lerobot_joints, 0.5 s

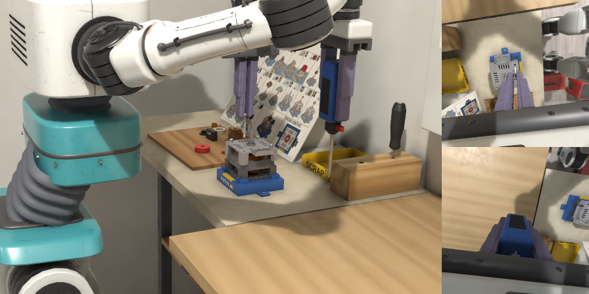R joints 120 53 -102 102 -70 99 -132, 438 -273 244, 0 0 -100, 1 100 0, 42. L joints 107 10 -93 97 -73 89 -4, 386 -18 183, 0 1 -100, -100 0 0, 8. Torso joints 330. Base. Camera -267 -1302 575, 40 86 -31, 91 -42 2
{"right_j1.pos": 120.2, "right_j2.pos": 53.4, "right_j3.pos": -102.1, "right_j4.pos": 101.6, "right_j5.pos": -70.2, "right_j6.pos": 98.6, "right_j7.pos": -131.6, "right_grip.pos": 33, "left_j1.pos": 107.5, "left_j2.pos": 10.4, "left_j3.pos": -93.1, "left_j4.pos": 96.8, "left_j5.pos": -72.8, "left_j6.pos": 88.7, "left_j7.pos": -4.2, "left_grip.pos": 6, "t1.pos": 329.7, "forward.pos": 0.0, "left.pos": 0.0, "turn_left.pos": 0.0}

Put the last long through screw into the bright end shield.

{"right_j1.pos": 120.3, "right_j2.pos": 53.4, "right_j3.pos": -102.1, "right_j4.pos": 101.6, "right_j5.pos": -70.2, "right_j6.pos": 98.7, "right_j7.pos": -131.6, "right_grip.pos": 22, "left_j1.pos": 105.6, "left_j2.pos": 10.6, "left_j3.pos": -94.6, "left_j4.pos": 98.1, "left_j5.pos": -75.0, "left_j6.pos": 86.4, "left_j7.pos": -3.4, "left_grip.pos": 0, "t1.pos": 329.9, "forward.pos": 0.0, "left.pos": 0.0, "turn_left.pos": 0.0}
